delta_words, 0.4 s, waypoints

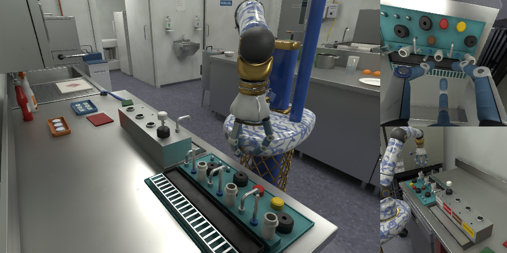R 139 314 528, 0 100 0, 22 0 -98, 40, tips 0 -29 146, 23 14 146, -24 13 146. Base. Camera 1429, 0 43 90, 100 1 0

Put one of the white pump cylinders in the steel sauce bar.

R right 45 down 76 near 107 tipnear 1 cw 7 open 4t500499500i503501501m498501501 B500500500
